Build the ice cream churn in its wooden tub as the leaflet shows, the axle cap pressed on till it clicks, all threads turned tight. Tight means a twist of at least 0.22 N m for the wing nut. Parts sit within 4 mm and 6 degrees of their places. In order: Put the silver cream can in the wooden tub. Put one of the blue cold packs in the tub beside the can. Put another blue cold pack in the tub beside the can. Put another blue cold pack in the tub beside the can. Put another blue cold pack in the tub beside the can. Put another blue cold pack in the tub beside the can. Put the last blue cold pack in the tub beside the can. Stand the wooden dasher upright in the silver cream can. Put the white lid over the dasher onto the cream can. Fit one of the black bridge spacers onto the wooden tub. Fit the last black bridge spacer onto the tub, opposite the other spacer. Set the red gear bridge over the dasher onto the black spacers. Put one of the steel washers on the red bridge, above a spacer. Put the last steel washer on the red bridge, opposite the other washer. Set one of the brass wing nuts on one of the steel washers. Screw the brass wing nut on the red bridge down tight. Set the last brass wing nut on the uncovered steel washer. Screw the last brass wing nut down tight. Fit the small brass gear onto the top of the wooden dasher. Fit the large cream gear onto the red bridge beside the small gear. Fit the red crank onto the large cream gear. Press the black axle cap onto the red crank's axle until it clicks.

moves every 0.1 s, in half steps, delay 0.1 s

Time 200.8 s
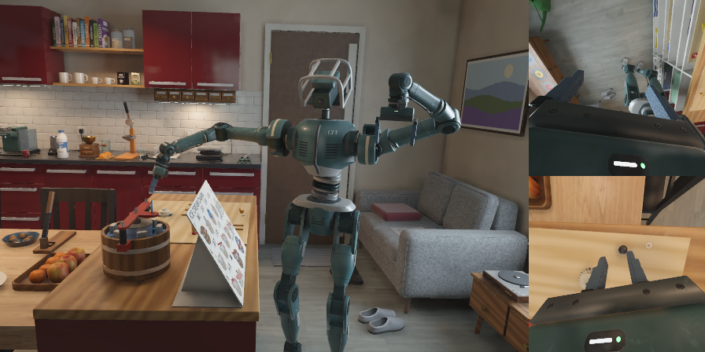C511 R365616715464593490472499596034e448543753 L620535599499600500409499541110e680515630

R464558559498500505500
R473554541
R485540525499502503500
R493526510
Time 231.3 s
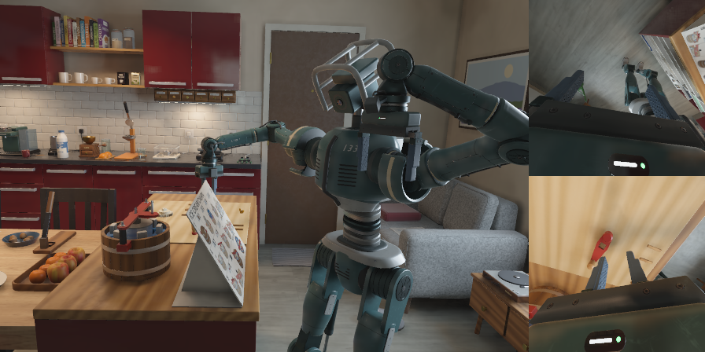C511 R448603658501600500582500558034e516534679 L565535450499600500442499582110e632515445

R558528592e561490511
R558528590502498499500e557494509
R556528591502498499500
R556530591
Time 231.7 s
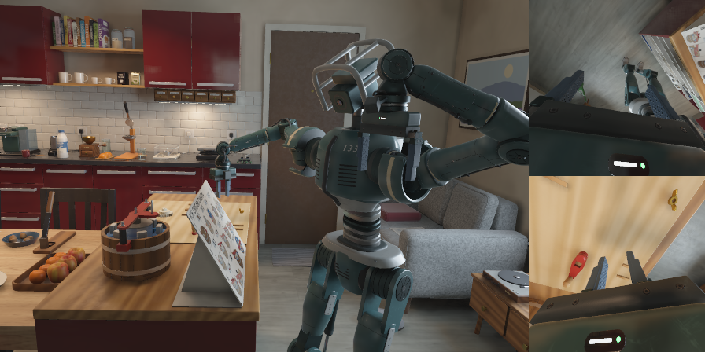C511 R460609678501600500580500560034e530531681 L565535450499600500442499582110e632515445

R556530591501498502500
R555536589e535512504
R552542584502498499500e530522503
R544546570502498499500
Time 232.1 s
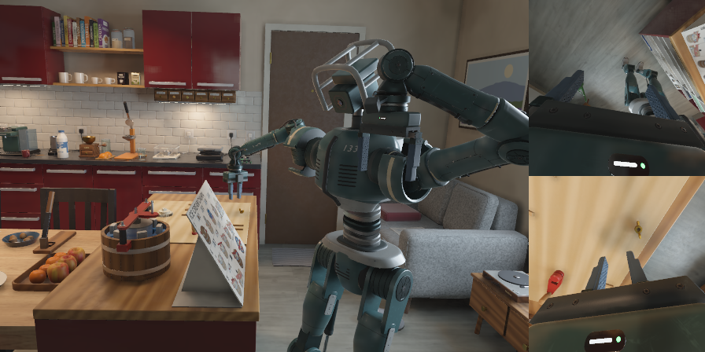C511 R472617698500600499580500561034e539532682 L565535450499600500442499582110e632515445

R534548553
R522540532
R509528514500498500500
R502514504
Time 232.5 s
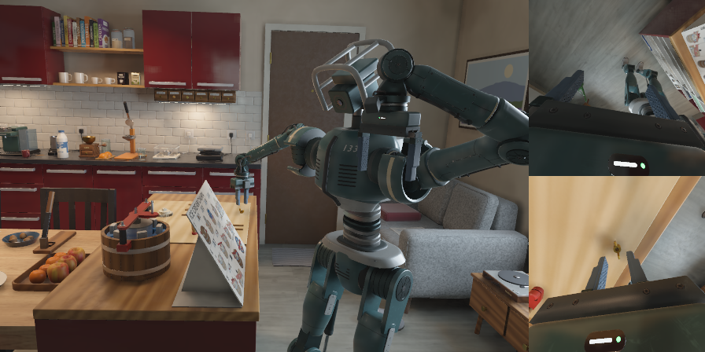C511 R479626707500600499579500561034e541537683 L565535450499600500442499582110e632515445

hold
hold
hold
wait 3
R498516501502502499500
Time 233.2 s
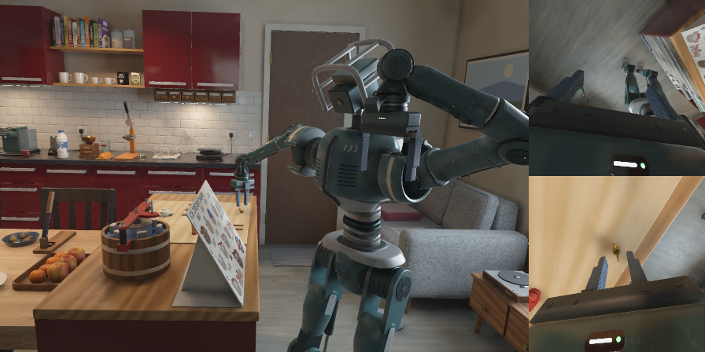C511 R479627707500600499579500562034e540538683 L565535450499600500442499582110e632515445

R498530501
R498534501
R499532503
R498524501e494516501
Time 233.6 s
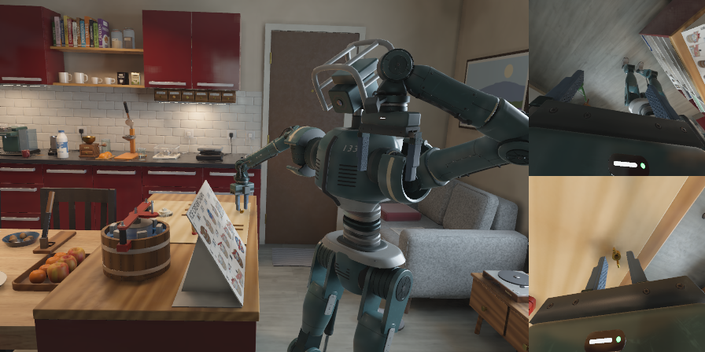C511 R479633708501600500579499561034e538539683 L565535450499600500442499582110e632515445

R500516500e500512500
R502508499
hold
R500500500
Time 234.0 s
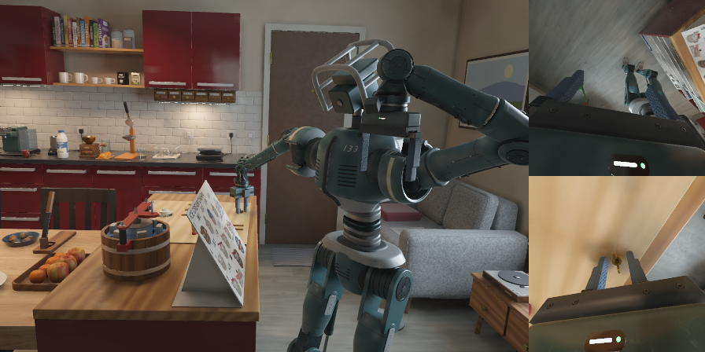C511 R478636708501600500579500561034e537542683 L565535450499600500442499582110e632515445

hold
R500500500500500500466
hold
R500500500
hold
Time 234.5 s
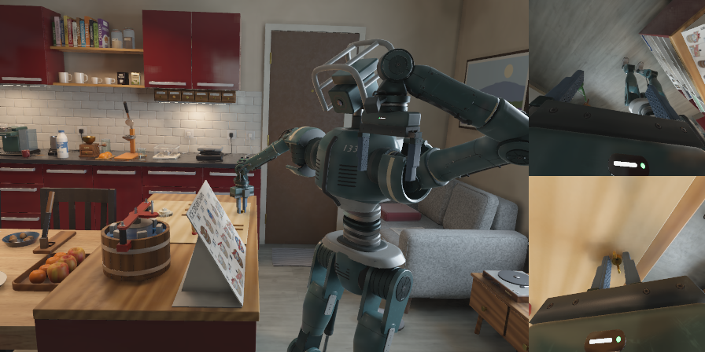C511 R478636708501600500579499561017e537542683 L565535450499600500442499582110e632515445

hold
hold
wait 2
R498476496
R493450490500498500500
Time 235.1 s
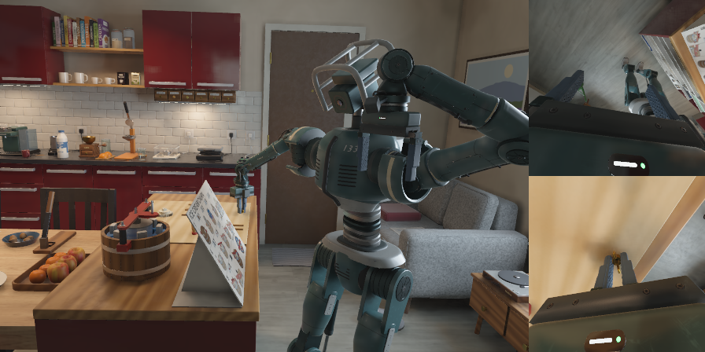C511 R478635707500600500579500561015e537541683 L565535450499600500442499582110e632515445

R479436465500494500500
R462434438500492500500e501472497
R453442423500488500500
R449452415498488501500
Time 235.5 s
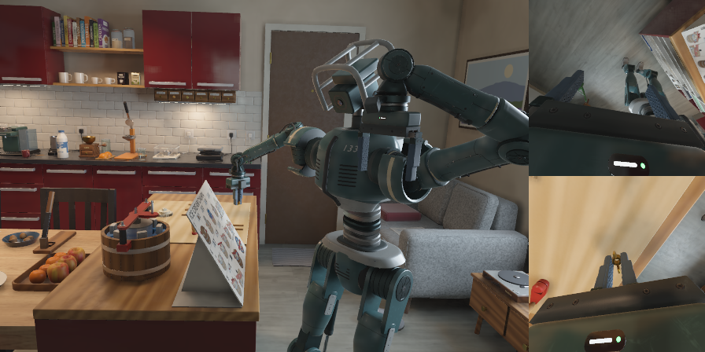C511 R471621696500600501575499566015e538534682 L565535450499600500442499582110e632515445

R445460411498486501500
R444464409497486499500e461498496
R443466407499486498500e456506496
R444464409500486500500e454510495
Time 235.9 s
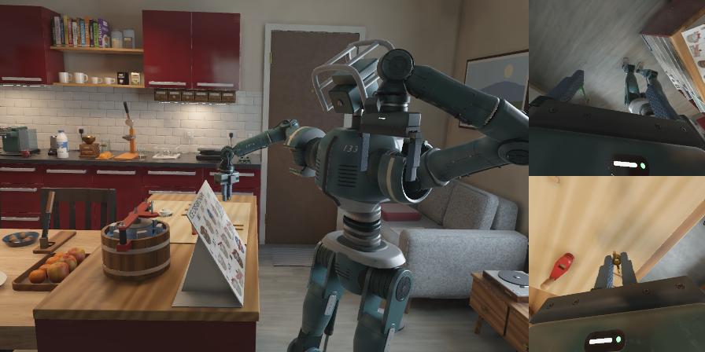C511 R461613679500600500569500573015e532532682 L565535450499600500442499582110e632515445

R444464409500486500500
R444464409498486501500
R446466408498486501500
R446466408500486500500
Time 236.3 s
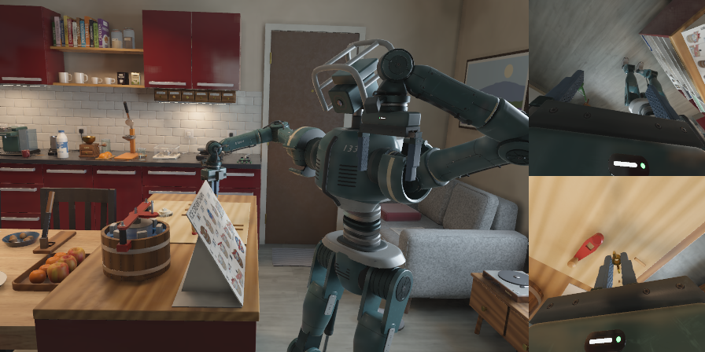C511 R447604657500600500560500580015e517535679 L565535450499600500442499582110e632515445

R444464409500486500500
R444464409500486500500
R444466409500486500500
R444466409500486500500
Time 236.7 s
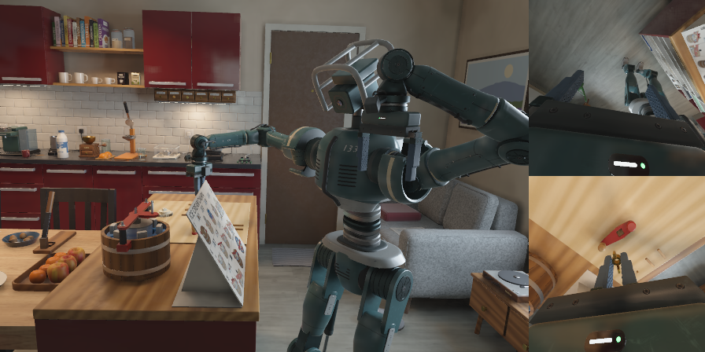C511 R435596637500600501551499586015e500540672 L565535450499600500442499582110e632515445

R447464410500486500500
R447464410498486501500
R444464409498486501500
R444464409500486500500e426514422
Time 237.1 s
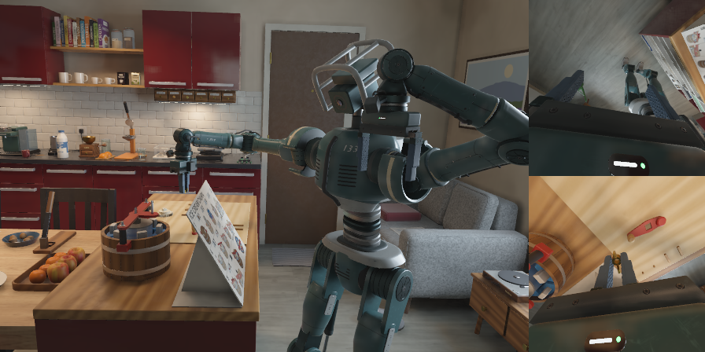C511 R424590620500600500542500591015e488545663 L565535450499600500442499582110e632515445

R445464411501486502500e431502415
R444464409501486502500e437496408
R446470408501486502500
R444476409501486502500
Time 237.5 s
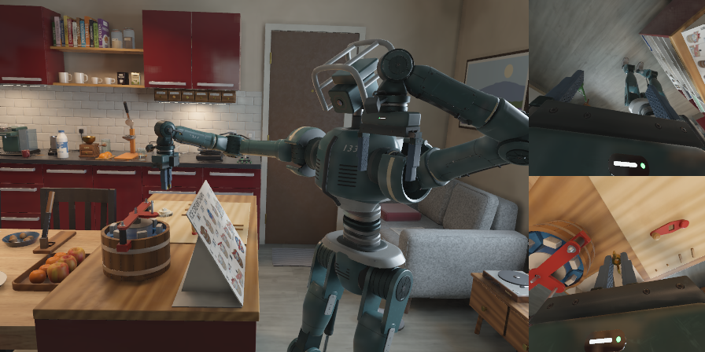C511 R412582600501600500532500595015e472547644 L565535450499600500442499582110e632515445

R451490419501486502500
R460506433501490502500
R472520460499494503500
R488524484
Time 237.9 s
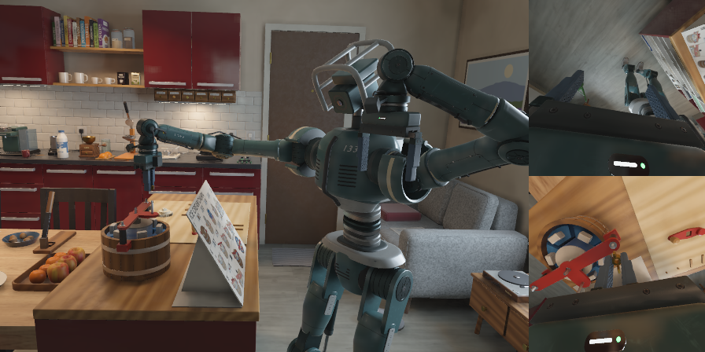C511 R402581583500600501523499597015e463545621 L565535450499600500442499582110e632515445

R496516497
R500506500500500500500
hold
R500500500
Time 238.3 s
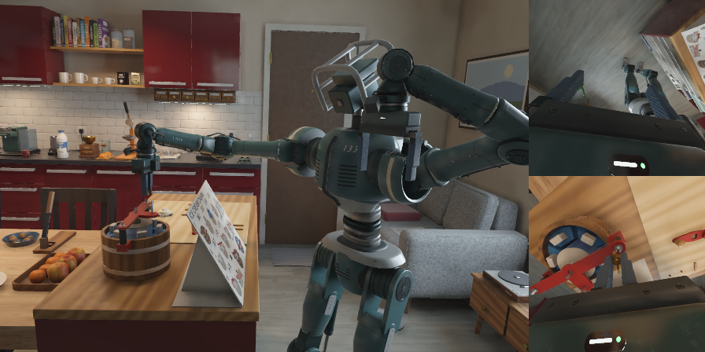C511 R402583583500600500523500597015e463546621 L565535450499600500442499582110e632515445

hold
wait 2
R496510506
R492520511
R493520510
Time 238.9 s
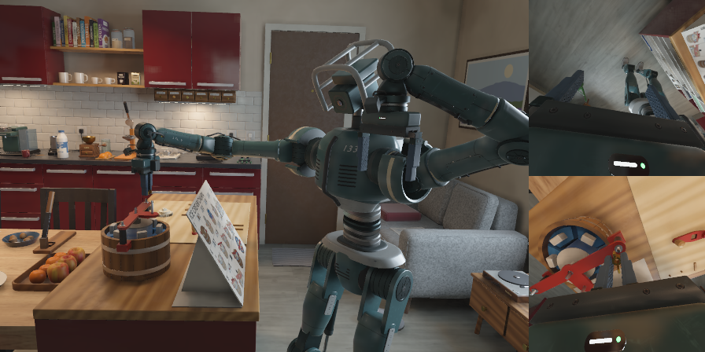C511 R401585583500600500523500597015e463547621 L565535450499600500442499582110e632515445

R499514503
R500512500
R500510500
R500510500
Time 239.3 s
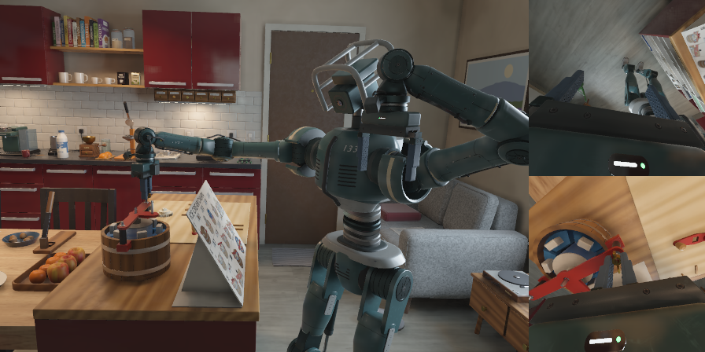C511 R400588584500600500523500597015e463548622 L565535450499600500442499582110e632515445

R500510500
hold
R501502502500506500500
R501504502500542500500
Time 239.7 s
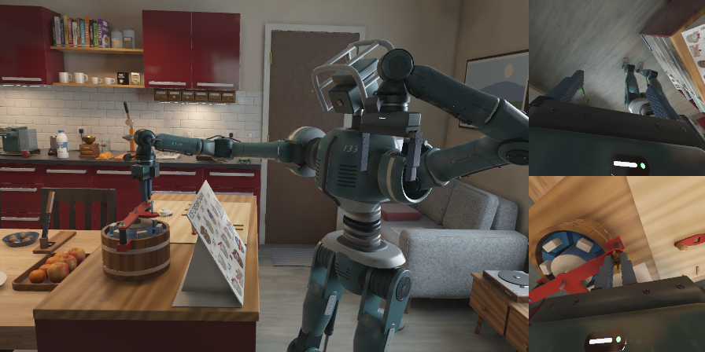C511 R400589584500600500523500597015e463548622 L565535450499600500442499582110e632515445

R501504502500582500500
R501502502500600500500
R501502502500602500500
R501502502498602501500
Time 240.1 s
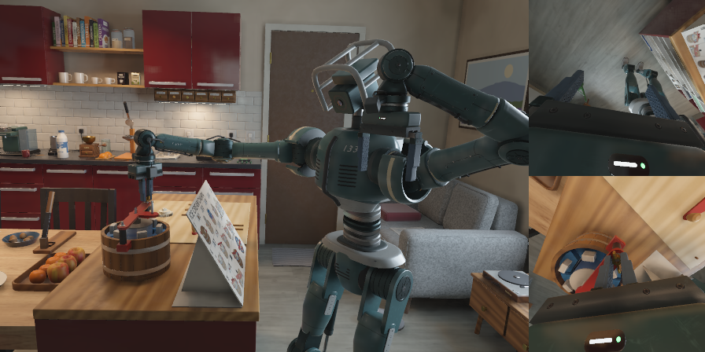C511 R400589584500600501574499568015e463549621 L565535450499600500442499582110e632515445

R501502502498596501500
R501502502500562500500
hold
hold
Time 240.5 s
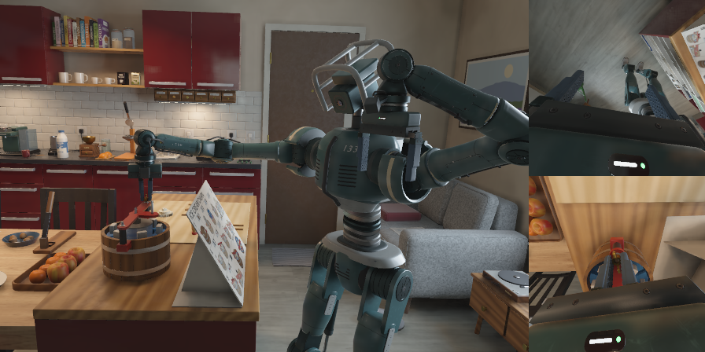C511 R400589584500600501598500519015e463549621 L565535450499600500442499582110e632515445

hold
R501502502500500500527
R501498502
R503488507
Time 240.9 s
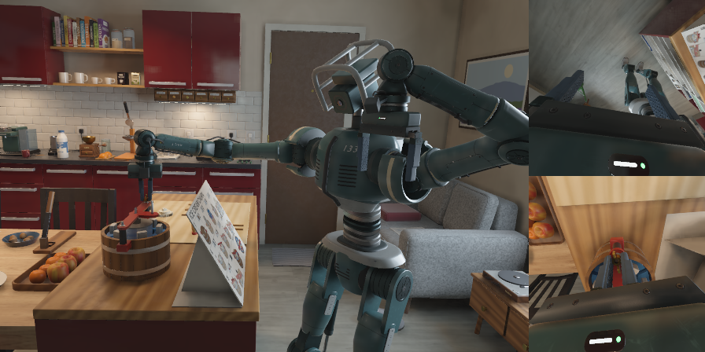C511 R400589584500600501598500519020e463549621 L565535450499600500442499582110e632515445

R509478514500498500500
R517482527500490500500
R524494537500480500500
R530500530499474498500
